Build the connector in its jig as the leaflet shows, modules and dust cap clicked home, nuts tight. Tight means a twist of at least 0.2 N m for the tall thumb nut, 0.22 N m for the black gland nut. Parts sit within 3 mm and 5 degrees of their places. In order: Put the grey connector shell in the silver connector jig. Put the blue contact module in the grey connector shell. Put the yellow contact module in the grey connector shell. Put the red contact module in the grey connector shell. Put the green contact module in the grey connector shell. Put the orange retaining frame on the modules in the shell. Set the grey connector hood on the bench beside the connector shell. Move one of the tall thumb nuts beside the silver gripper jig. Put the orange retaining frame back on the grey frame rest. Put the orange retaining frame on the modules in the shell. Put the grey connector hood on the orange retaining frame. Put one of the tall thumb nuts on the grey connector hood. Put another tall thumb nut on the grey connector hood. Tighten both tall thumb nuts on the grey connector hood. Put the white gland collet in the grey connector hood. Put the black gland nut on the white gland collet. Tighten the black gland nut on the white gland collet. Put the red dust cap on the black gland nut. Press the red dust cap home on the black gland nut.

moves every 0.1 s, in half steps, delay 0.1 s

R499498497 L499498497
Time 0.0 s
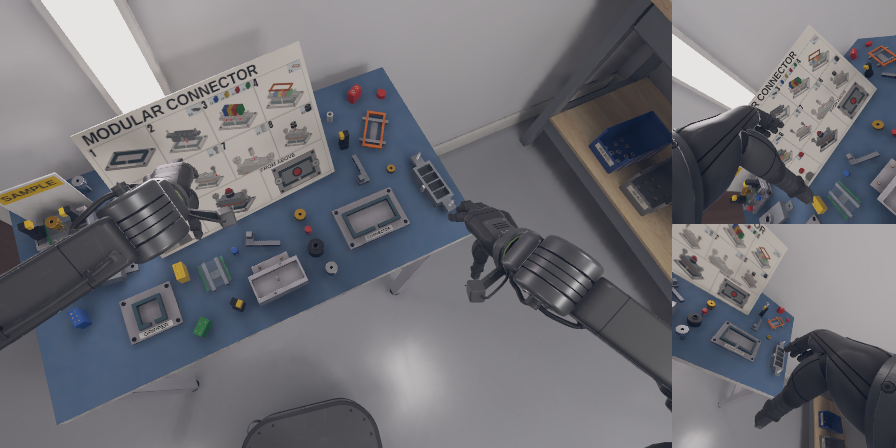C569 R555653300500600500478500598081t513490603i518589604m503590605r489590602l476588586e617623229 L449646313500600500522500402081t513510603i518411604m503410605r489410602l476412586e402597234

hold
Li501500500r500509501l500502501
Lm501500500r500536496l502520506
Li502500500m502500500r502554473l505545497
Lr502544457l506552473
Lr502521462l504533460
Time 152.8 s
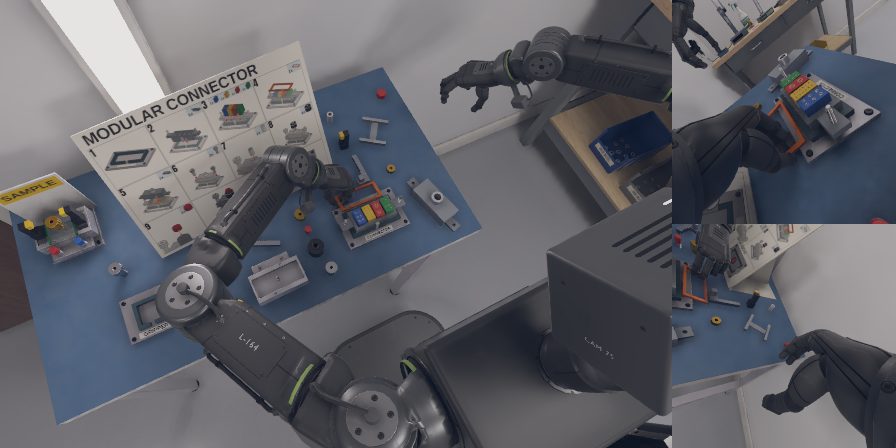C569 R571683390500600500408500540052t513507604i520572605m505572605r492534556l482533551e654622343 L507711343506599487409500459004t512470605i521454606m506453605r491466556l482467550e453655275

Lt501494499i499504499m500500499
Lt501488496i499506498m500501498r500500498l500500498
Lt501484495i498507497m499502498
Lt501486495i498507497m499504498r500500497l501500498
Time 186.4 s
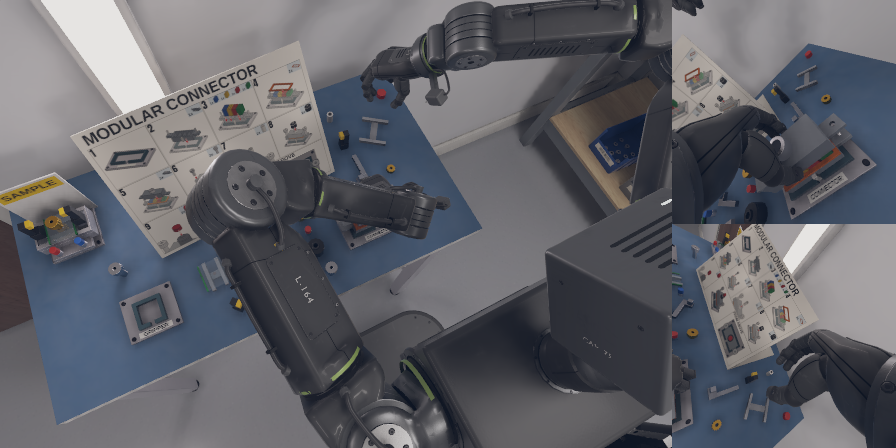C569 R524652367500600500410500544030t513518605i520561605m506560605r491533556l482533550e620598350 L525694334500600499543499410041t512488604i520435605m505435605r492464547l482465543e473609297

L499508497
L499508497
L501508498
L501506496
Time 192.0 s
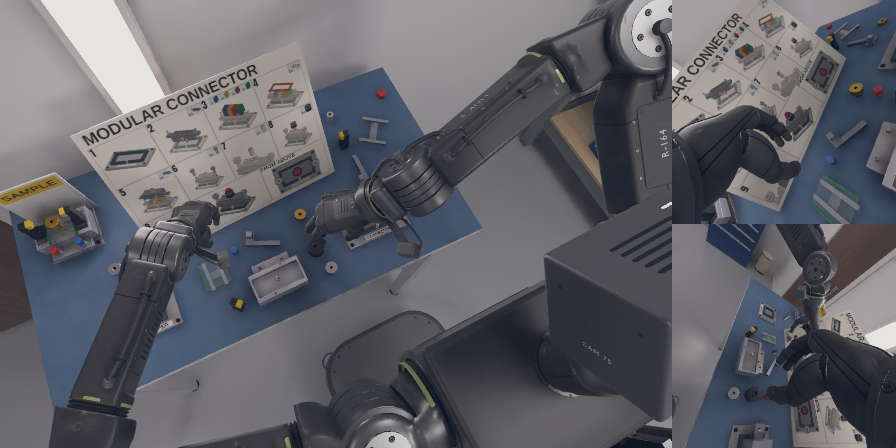C569 R503661304500600500400500495030t513518605i520561605m506560605r491533556l482533550e586590343 L443683313501600500497500400029t513481604i520440605m505439605r492466556l482467550e439628217

R504620499500476500500 L374498467501524503500
R505610497500482500500 L373498465499522502500
R503594497500488500500 L375498465499522502500
R503578497 L376498466501522503500
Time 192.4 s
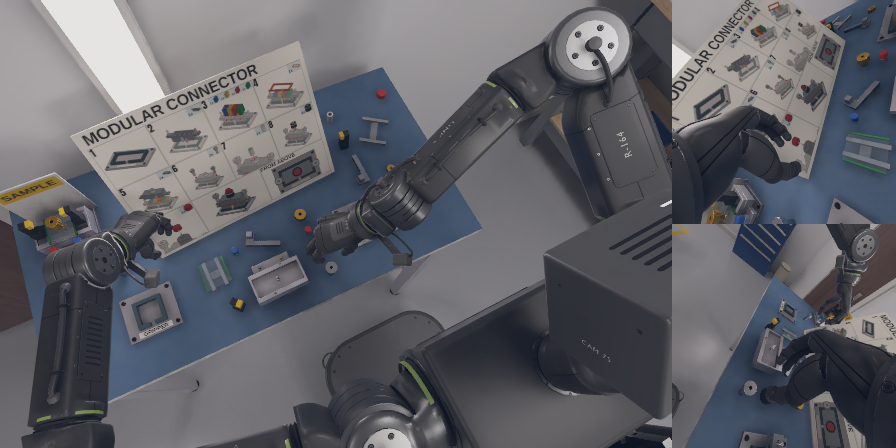C569 R503682303500600500402500481030t513518605i520561605m506560605r491533556l482533550e580604348 L421683308501600500483500401030t513482604i520439605m505439605r492466556l482467550e439628216

R504560499 L390510470501518503500e490490558
R504542499 L407526476501514503500
R504526499 L432542482499508502500
L461552489
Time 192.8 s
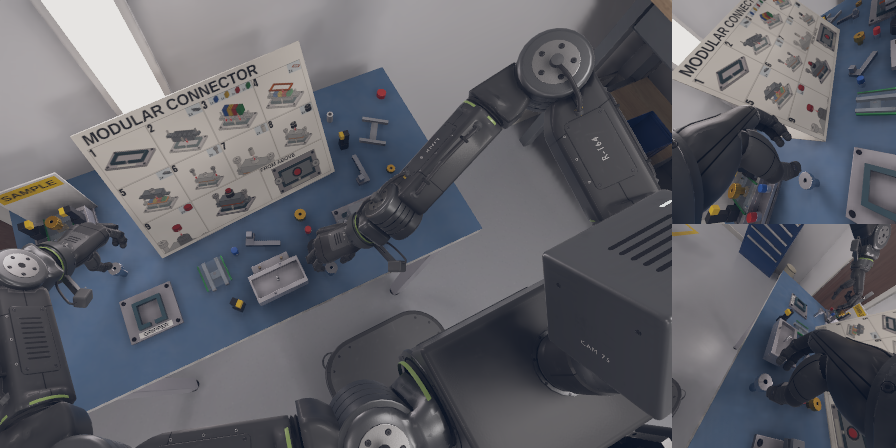C569 R503694303500600500402500478030t513518605i520561605m506560605r491533556l482533550e577614351 L401685302501600501472501404030t513482604i520439605m505439605r492466556l482467550e438627224

R503504499 L485552495499502502500
L497542497
L503526499
L503512499
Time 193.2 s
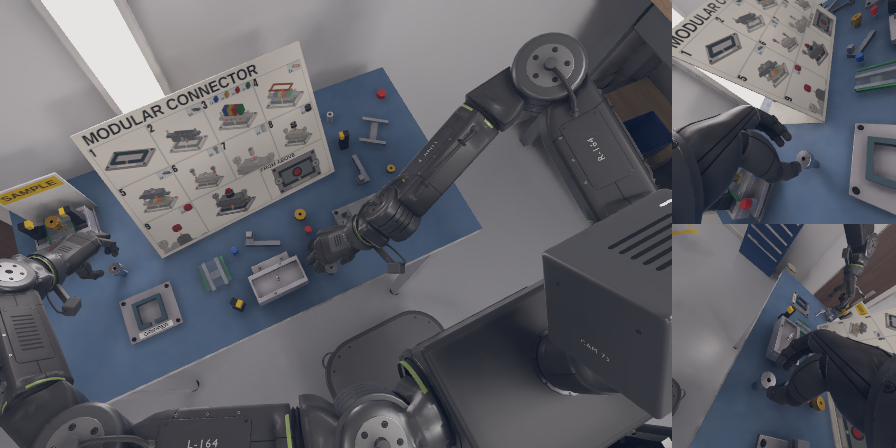C569 R503695303500600500402500478030t513518605i520561605m506560605r491533556l482533550e577616351 L396694301501600500471501404030t513482604i520439605m505439605r492466556l482467550e437630230

hold
hold
L504498499
hold
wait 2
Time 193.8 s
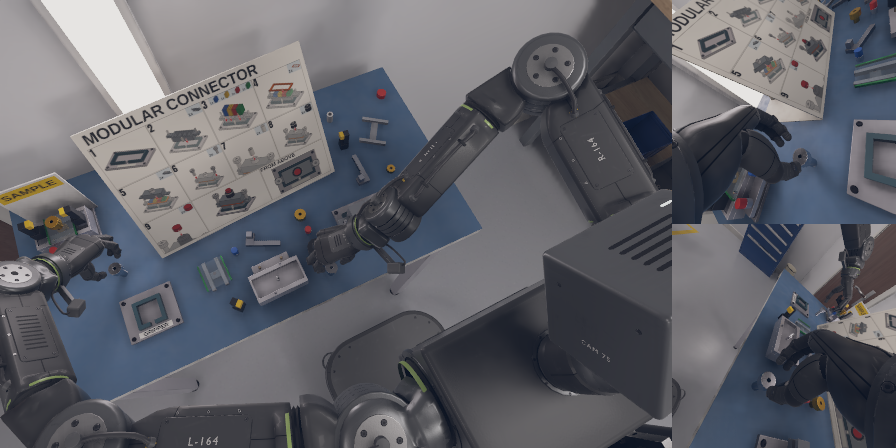C569 R503695303500600500402500478030t513518605i520561605m506560605r491533556l482533550e577616351 L396696301500600500471500404030t513482604i520439605m505439605r492466556l482467550e437631230

hold
hold
R504500501 L504496499
hold
hold
L504496499
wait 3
R505508497500498500500
R505518497
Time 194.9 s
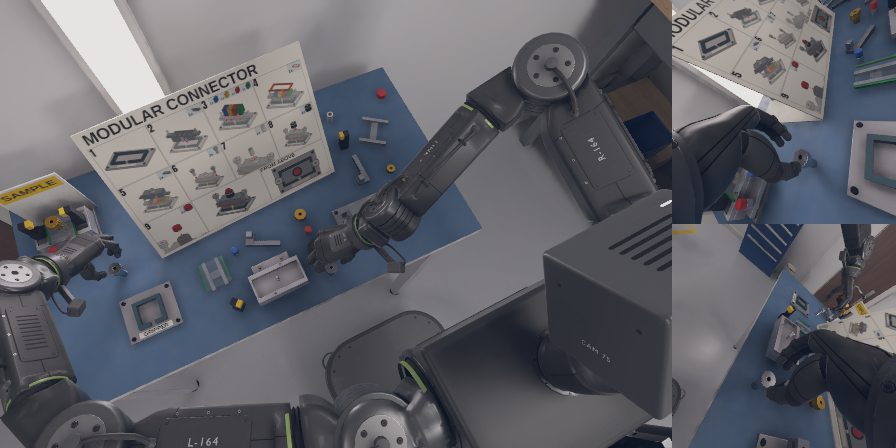C569 R503696303500600500402500478030t513518605i520561605m506560605r491533556l482533550e577616351 L396695301500600500471500404030t513482604i520439605m505439605r492466556l482467550e437630230

R504528495
R503530497
R503528497501500503500
R503522499t500504500i500497500m500497500
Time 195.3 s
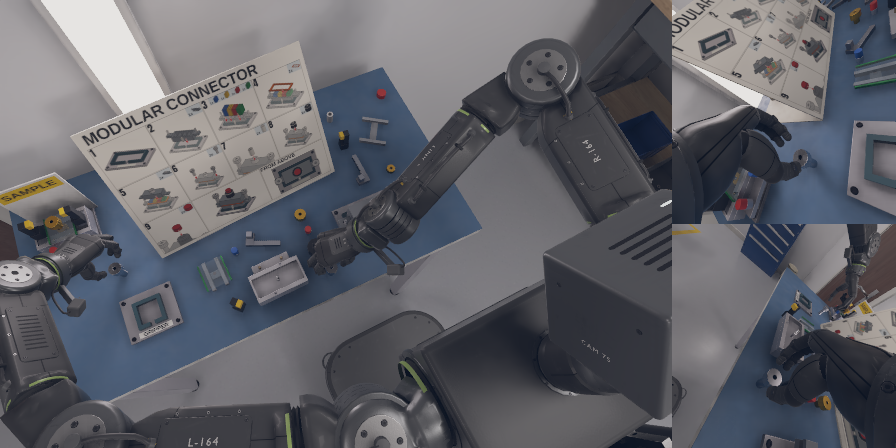C569 R504700303501600500403501477030t513518605i520561605m506560605r491533556l482533550e577620351 L396695301500600500471500404030t513482604i520439605m505439605r492466556l482467550e437630230

R503516499t500506500i500495500m500495500
R503510499i500495500
Rt500505500i500494500m500495500
Rt499500500i500494500m499500500
